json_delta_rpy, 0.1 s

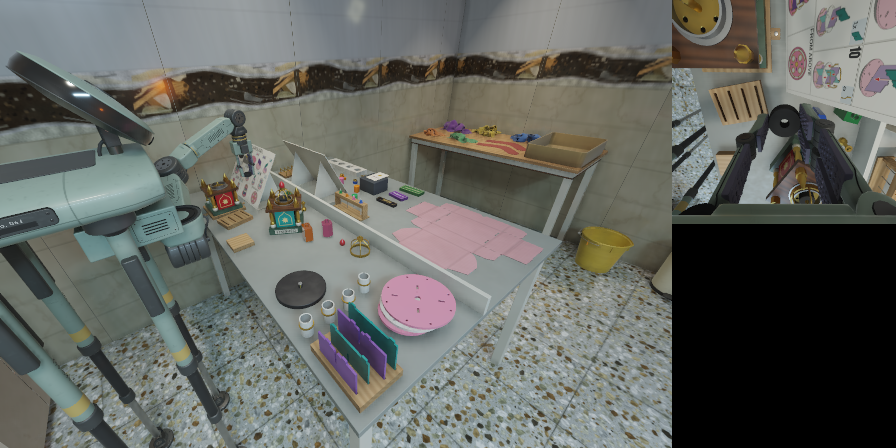R 599 444 214, 1 1 -100, 100 0 1, 35. Base. Camera 178 -843 663, 50 70 -51, 80 -61 -4

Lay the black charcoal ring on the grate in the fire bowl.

{"arm": {"position": {"x": -17.6, "y": 19.8, "z": 0.4}, "grip": 0.26}}
